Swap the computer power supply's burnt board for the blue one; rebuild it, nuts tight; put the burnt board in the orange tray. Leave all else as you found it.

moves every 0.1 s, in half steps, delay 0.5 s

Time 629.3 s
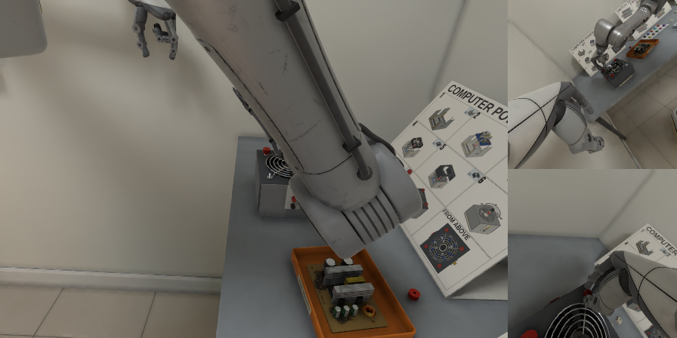C530 R542584416504600502579496561011t516536634i525563635m507563634r489545564e533547312 L447544455500600500401500510032t513482634i516416636m507453580r489457571e335495452

R504494496502406504500m500502501r500500504
R506492498500414504500t500499500r500500503e529412571
R504492500500414502500r500500502e503458576
R496494500500404502500
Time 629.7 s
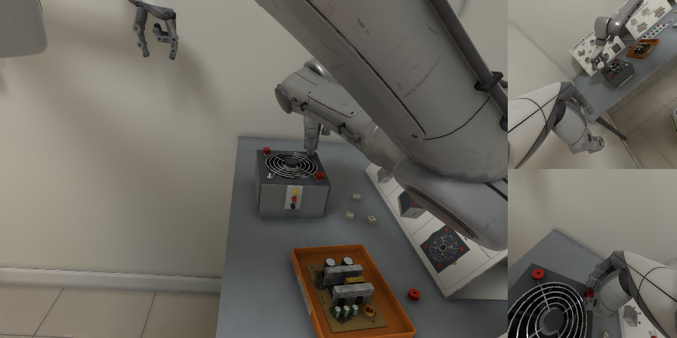C530 R542584416501600503501497600019t516533634i525568635m507568634r489544565e557522303 L447544455500600500401500510032t513482634i516416636m507453580r489457571e334495452

R496492500500396502500
R494494502498390504500r500500501
R496494502498388502500
R496496502498386500500e432490641
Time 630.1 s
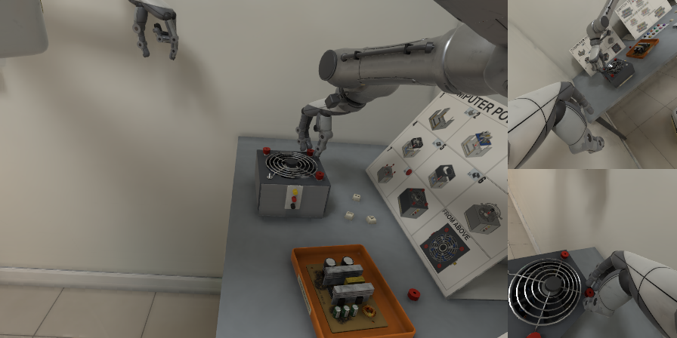C530 R543584415499600503446497584022t515532634i525570636m507570635r489544570e564505311 L447544455500600500401500510032t513482634i516416636m507453580r489457571e335495452

R496494500496386500500
R496494498496386498500
R496496498498386498500
R496496498498386498500e433490579
